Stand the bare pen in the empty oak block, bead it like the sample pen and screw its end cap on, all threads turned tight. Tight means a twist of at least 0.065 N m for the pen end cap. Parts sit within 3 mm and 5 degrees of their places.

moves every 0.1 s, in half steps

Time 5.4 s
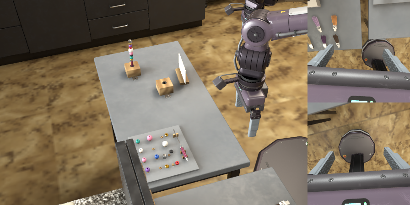C542 R577708551500600500488500599110e646684602 L553697444500600500488500599110e620600427

R502498502 L502498502
B502500499
L503498504 B508498498
B516497495
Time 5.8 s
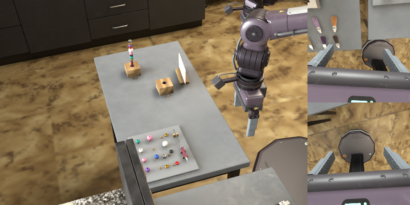C542 R575707552500600500488500599110e644684602 L551696444500600500488500599110e618600427

B524495493
B531494491
B537492490
B541492488
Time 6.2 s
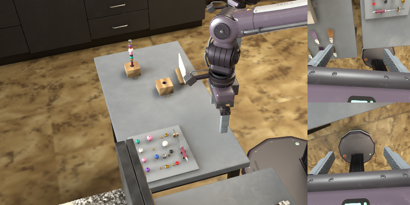C542 R559708556500600500491500600110e632684603 L532697450500600500491500600110e601600430

B544491487
B546491487
B546491487
R503500504 B545491487
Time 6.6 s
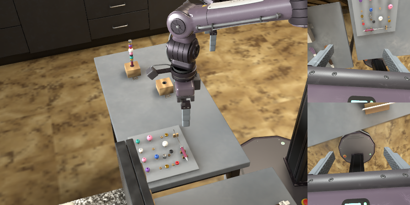C542 R539708562500600500496500600110e614684607 L507697457500600500496500600110e576600434

B542491487
B539492488
B534493490
B528494492
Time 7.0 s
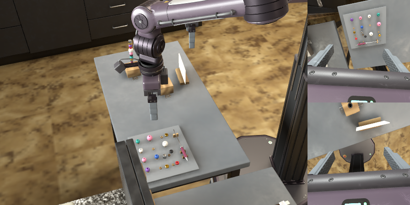C542 R522708569500600500499500600110e599684611 L487697465500600500499500600110e554600439

B520496494
B513498496
hold
hold
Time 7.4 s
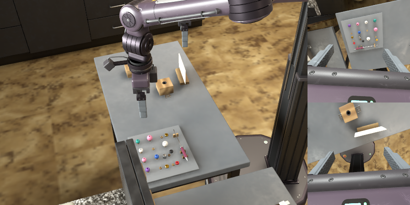C542 R518708570500600500500500600110e593684612 L482697467500600500500500600110e547600441

hold
hold
hold
hold
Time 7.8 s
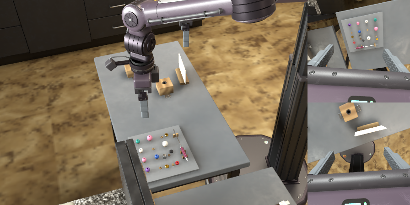C542 R519708570500600500500500600110e593684612 L482697466500600500500500600110e547600441

hold
hold
hold
R493500495499496506460 L511506504500506498460
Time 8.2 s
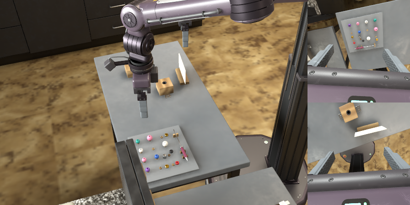C542 R518708570500600500500500600110e593684612 L482697467500600500501500600110e546600441

R479502485498492512460 L515520508497514494460
R464504478499486518460 L520534511496522490460
R453504471498482525500 L524544512496530488500
R448504466496480527500 L529548514496532488500
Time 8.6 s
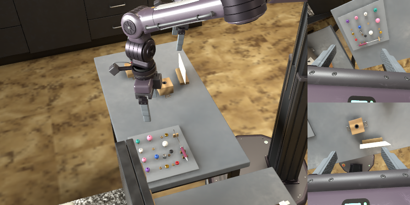C542 R509709564484599498488500599092e589684614 L487706469508600497520501598092e543603444

R449504462497478529460 L530548511496534488460
R453502459497476529460 L532548511494534487460
R457502460497476529460 L531548513494534487460
R459502460494476527500 L529550514496534487460e467516534
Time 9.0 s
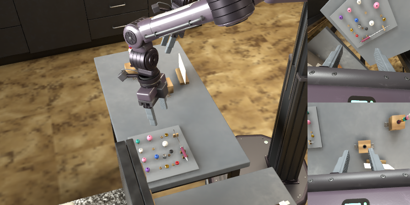C542 R498710554464593491470498595034e583683618 L493717471517598490545502589066e537607449

R461502460494476525500e474494516 L530550511496534488460
R465502457494474525500e471486519 L528546512494532489467
R468502455494474527500e469486521 L528548512492534489500e475536534
R475506458496472523500e476494516 L528550512490534491500e483548531
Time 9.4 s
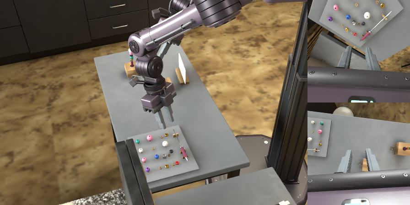C542 R490711544450584479453494588030e576681623 L499729473521596480567500574030e532612457

R479506461495472521500e482494511 L528548510489534494500
R483508460493470521500 L528548510487534492500
R486508462493470521500 L528548510487534492500e488548536
R491512467493470519500 L526548510489534494500e493554532
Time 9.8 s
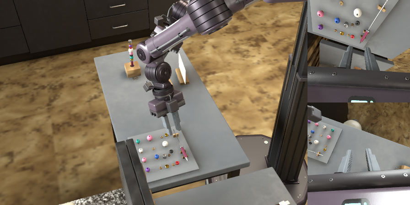C542 R486713535444574464435488575030e573679626 L505740475520592466584502554026e528621464

R495514470493468517500 L526548508489532494500e495554533
R500518474494468515500 L524546510489532494500
R502520477494468513500 L524542510489530494500
R506522485494466511500 L518532509491524495500
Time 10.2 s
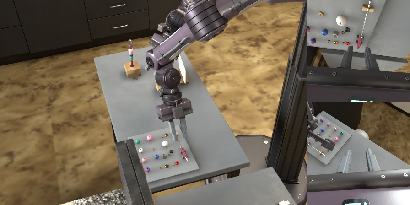C542 R485718529448566447420483557030e571678628 L509750477515588454595501532026e527631472

R509524492494466511500 L511522506495516497500
R512526498493468509500 L507510503498508498500e503516508
R513528504495470507500
R511522504497476505500
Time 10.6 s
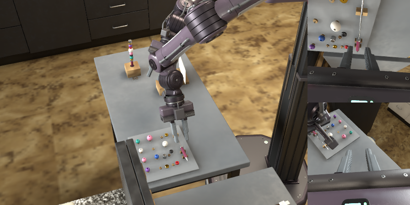C542 R487724529458561433410479538030e569677632 L510753477514587452596500527026e527634474

R509512505496484503500
R507504503498492500500
hold
hold
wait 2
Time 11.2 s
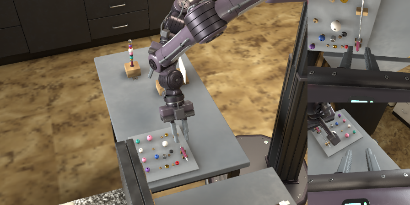C542 R488725529461560430408480533030e568676633 L510753477514587452596500527026e527634474

hold
R503498504 L504496501
hold
R504498501
hold
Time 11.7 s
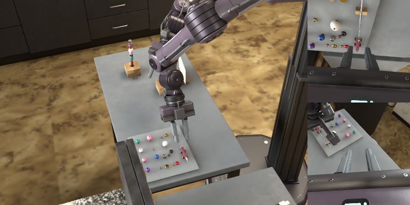C542 R488725529461560430408480533030e568676633 L511752477514587452596500527026e527634474

hold
R506504509498494500500 L500512500500498500500
R509510517498488498500 L500526500
R509516529498482498500 L502532502500498500500
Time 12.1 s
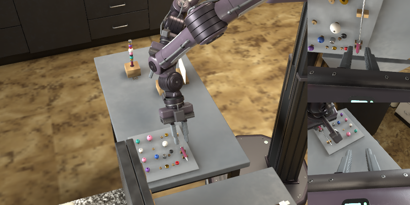C542 R489726531465560428406480529030e567675635 L510755477514587452596500528026e528636475

R514520538496476499500 L502530502e512536512
R519522552493474497500 L502528500
R520522560493474493500 L502522500
R517518566494476491500 L502512502
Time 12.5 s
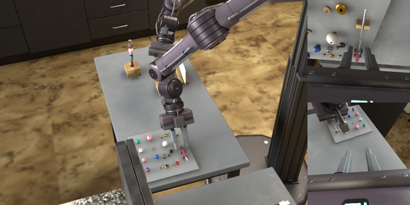C542 R492731542481557420402484512030e564671640 L510762477515587452596500529026e530642478

R515512566494478491500
R513508553495484493500
R510504535497490496500
R507502517500494498500
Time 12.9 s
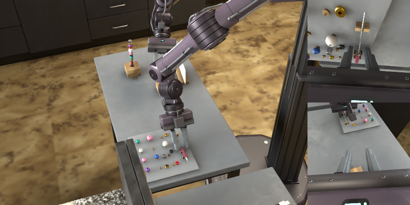C542 R495734553494555417401489500030e560668644 L510762477514587452596500529026e530642478

hold
hold
L502498500500500500474
hold
hold
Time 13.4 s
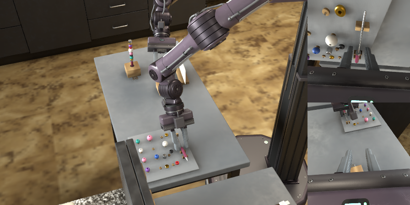C542 R495734554495555417401490499030e560667644 L510762477515587452596500529026e530642478

hold
hold
hold
hold
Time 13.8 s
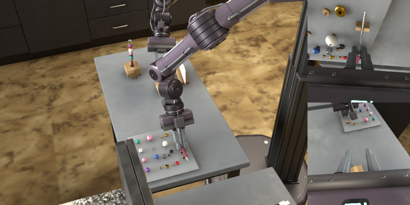C542 R495734554495555417401490499030e560667644 L510762477514587452596500529010e530642478

hold
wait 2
R505496519500498498500 L502480500
R507494541497494494500 L500460502
R507494566494490489500 L501448516507498505500
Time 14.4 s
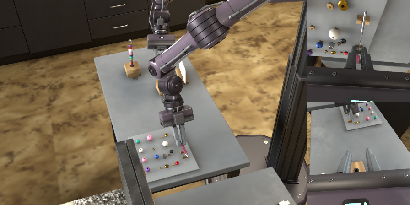C542 R495733560500554416400493496030e559666646 L510757478514587453596500529010e529639476

R509502582491488485500 L499448533513496508500
R507530568492490489500 L495460545520494513500
R505560544497494494500 L493474556527492516500
R505558519 L494478560529490518500
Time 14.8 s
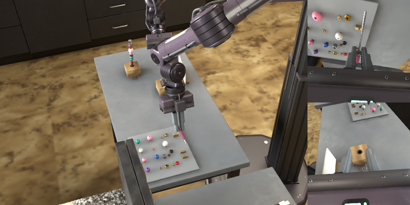C542 R496742573509550414401500490030e551662643 L508749489506595469594505534010e531632465

R503540504 L494478562529490518500e514480463
R504522499 L494478564529492518500e515484467
L492478564529492518500e519490467
R502498502500500500500 L490478564531492517500e521494468
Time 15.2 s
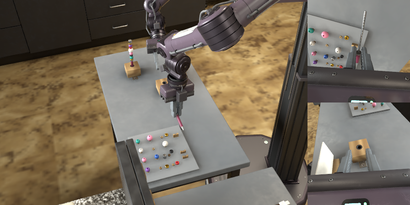C542 R496746573509550414401500490030e547662639 L506744503494599492590509542010e535628457

L490478564531492517500e521496470
L492480564529492518500e520502476
L492482564530490519500e519506481
L492484564530490519500
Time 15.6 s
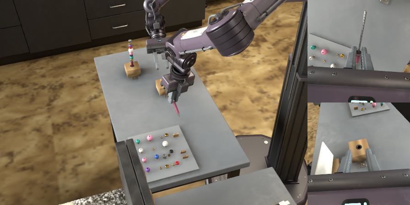C542 R496746573509550414401500490030e547662638 L504740517480597513585511551010e540628451

L493484566529492518500
L493484566529492518500
L493486566532492519500
L490488564530492519500
